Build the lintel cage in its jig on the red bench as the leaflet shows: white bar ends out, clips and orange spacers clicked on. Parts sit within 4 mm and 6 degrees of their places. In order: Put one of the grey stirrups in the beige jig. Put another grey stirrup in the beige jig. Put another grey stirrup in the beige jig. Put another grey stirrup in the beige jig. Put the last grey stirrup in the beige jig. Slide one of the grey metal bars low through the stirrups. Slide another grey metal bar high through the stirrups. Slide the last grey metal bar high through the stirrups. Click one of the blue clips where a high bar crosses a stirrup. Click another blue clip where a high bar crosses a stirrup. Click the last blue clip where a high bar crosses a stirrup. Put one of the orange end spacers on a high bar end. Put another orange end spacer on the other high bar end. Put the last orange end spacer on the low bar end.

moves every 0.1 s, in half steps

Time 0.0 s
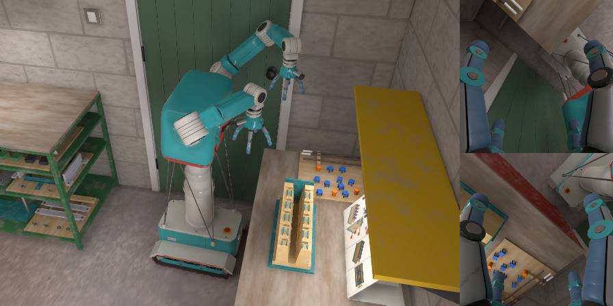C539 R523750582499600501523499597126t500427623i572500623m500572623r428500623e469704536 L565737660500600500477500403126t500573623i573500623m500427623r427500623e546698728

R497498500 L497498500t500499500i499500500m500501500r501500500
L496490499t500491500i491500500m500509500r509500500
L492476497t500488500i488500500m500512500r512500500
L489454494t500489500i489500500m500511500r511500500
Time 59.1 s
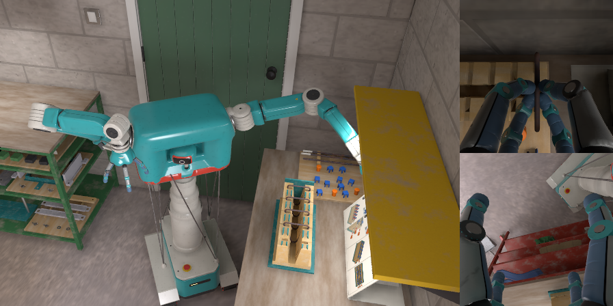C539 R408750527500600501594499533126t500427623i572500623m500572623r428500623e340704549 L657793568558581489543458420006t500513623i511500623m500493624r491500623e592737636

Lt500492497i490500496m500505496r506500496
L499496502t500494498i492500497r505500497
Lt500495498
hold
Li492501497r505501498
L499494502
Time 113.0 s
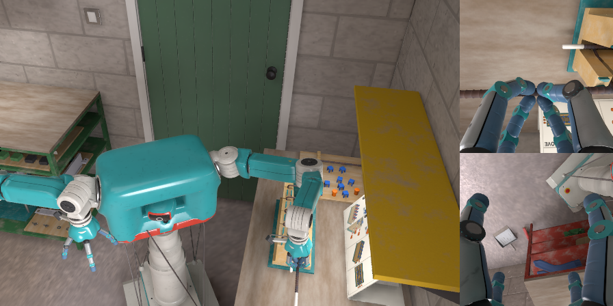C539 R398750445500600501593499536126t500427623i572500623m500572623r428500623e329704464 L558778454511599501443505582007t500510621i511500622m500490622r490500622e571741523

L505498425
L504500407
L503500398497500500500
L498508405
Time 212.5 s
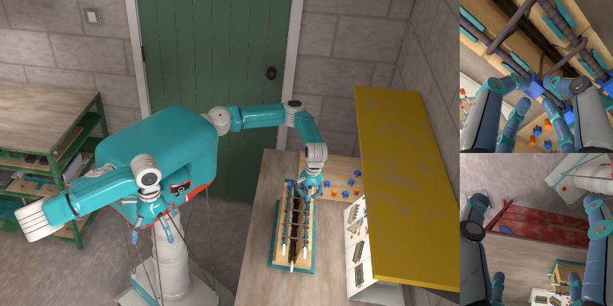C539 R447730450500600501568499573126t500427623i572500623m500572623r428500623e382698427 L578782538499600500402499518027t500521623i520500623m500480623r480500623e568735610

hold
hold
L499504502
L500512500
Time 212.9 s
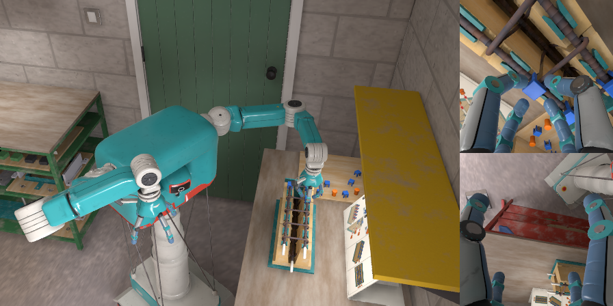C539 R447730450500600501568499573126t500427623i572500623m500572623r428500623e382698427 L578783538499600500402499518031t500522623i522500623m500478623r478500623e568735610

hold
L497500500
Lt500495500i495500500m500504500r505500500
L499498502t500494500i494500500
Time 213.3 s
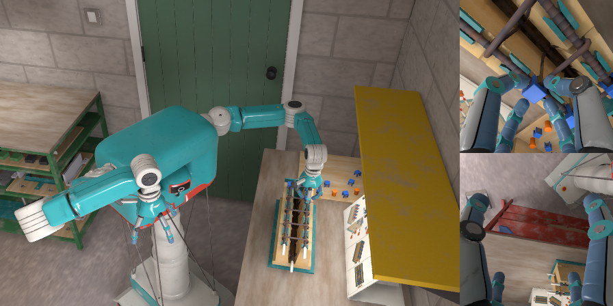C539 R447730450500600501568499573126t500427623i572500623m500572623r428500623e382698427 L578784538499600500402499518027t500519623i520500624m500479623r480500623e568736610

Lt500494500i494500500m500504500r506500500
Lt500494500i494500500m500505501r506500500
Lt500494500i494500500m500502500r506500500
Li499500499m500500499r501500499
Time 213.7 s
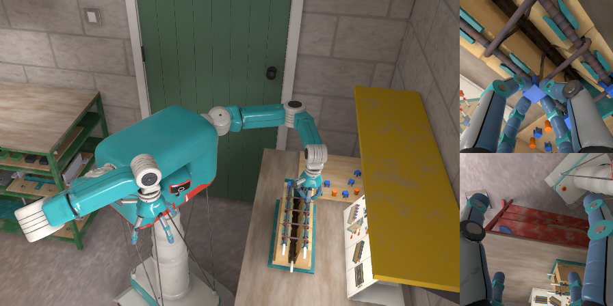C539 R446730450500600501568499573126t500427623i572500623m500572623r428500623e382698427 L578784538499600500402499518019t500514624i517500625m500481624r484500624e568736610

Lt500495497i490500495m500509496r509500496
Lt500490494i483500491m500517492r516500491
Lt500487491i478500487m500522488r521500487
L499496502m500520489r520500488
L499492502
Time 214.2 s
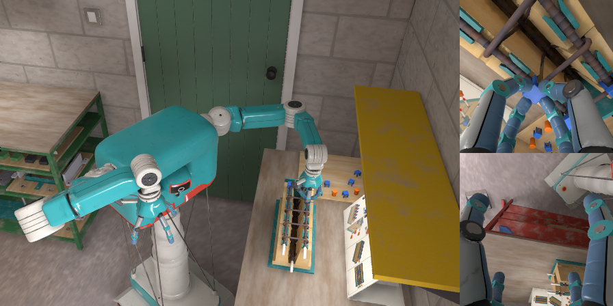C539 R447730450500600501568499573126t500427623i572500623m500572623r428500623e382698427 L578785538499600500402499518017t500513623i515500623m500483623r485500623e568736610

L500488500i480500488
L500486500
hold
hold
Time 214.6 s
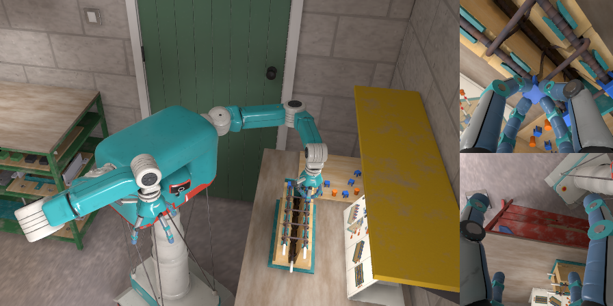C539 R447730450500600501568499573126t500427623i572500623m500572623r428500623e382698427 L578783538499600500402499518017t500513623i515500623m500483622r485500623e568735609

hold
L499502502t500493497i489500495m500510496r510500495
L499508502t500499500i499500500m500501500r501500500
L499508502t500502500i501500500m500499500r499500500
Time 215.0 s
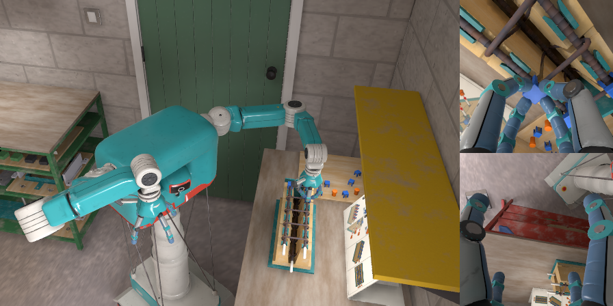C539 R447730450500600501568499573126t500427623i572500623m500572623r428500623e382698427 L578784538499600500402500518018t500514623i516500624m500482623r485500623e568736610

L499498502t500503500i502500500m500498500r498500500
L499480502t500504499i503500499m500497499r497500499
L503460502t500507500i507500500m500493500r493500500
L514454511506498499500t500507500i507500500m500494500
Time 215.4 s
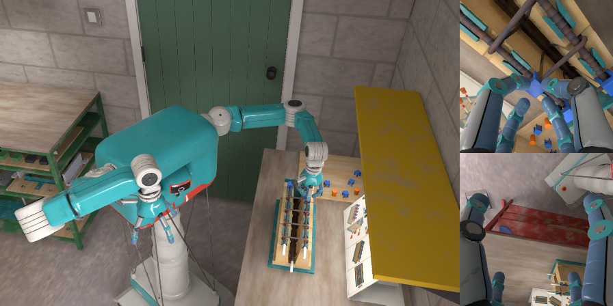C539 R447730450500600501568499573126t500427623i572500623m500572623r428500623e382698427 L578780538499600500402499518026t500519623i519500623m500479623r481500623e568734609

L530460523510494500500i505500500m500498500
L551478539510492500500i502500500
L568498550510490500500m500501500
L572526554503488500500
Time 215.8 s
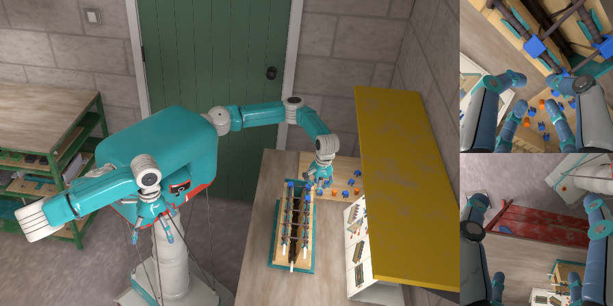C539 R447730450500600501568499573126t500427623i572500623m500572623r428500623e382698427 L589776546499600507401498512034t500523623i524500623m500476623r477500623e567731610

L571546555493488499500
L573556556490488500500
L572556554490488497500
L574550555491488498500
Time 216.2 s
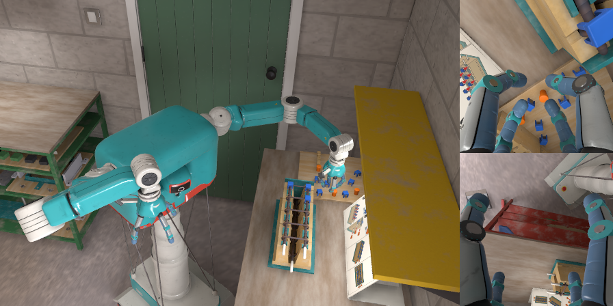C539 R447730450500600501568499573126t500427623i572500623m500572623r428500623e382698427 L605788557499600501400499503034t500523623i524500623m500477623r476500623e566735617

L577542560493488499500
L577524560497490498500
L573510556502490497500
L558514545504492498500
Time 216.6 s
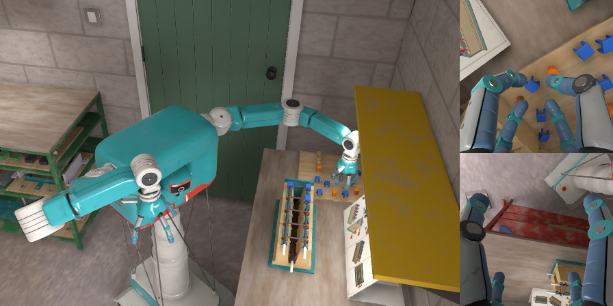C539 R447730450500600501568499573126t500427623i572500623m500572623r428500623e382698427 L623795570499600498400499494034t500523623i524500623m500477623r476500623e566739616

L538524529504494498500
L521528516
L508526506
L500514503
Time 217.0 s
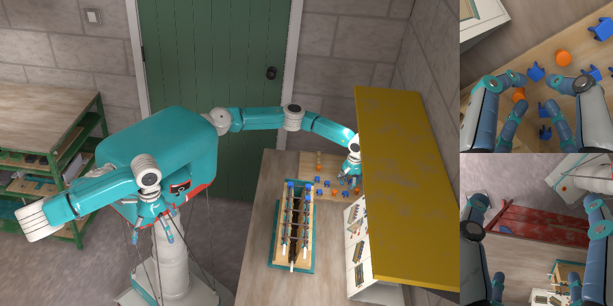C539 R447730450500600501568499573126t500427623i572500623m500572623r428500623e382698427 L629801574500600500400500491034t500523623i524500623m500477623r476500623e567742612

hold
hold
L500508500
L500520500500498500500
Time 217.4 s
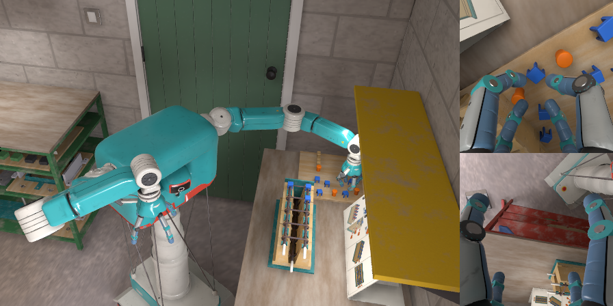C539 R446730450500600501568499573126t500427623i572500623m500572623r428500623e382698427 L629802574500600500400500491034t500523623i524500623m500477623r476500623e567743612

L500534500
L499540502500498500500
L499536502500498500500
L500524500498498499500
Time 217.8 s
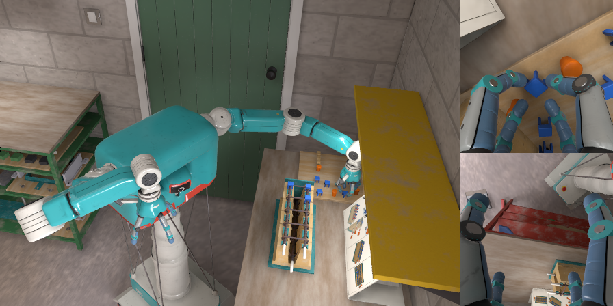C539 R447730450500600501568499573126t500427623i572500623m500572623r428500623e382698427 L629811574500600500401500490034t500523623i524500623m500477623r476500623e567747611

L500512500
hold
hold
hold
Lt500495500i494500500m500504500r506500500
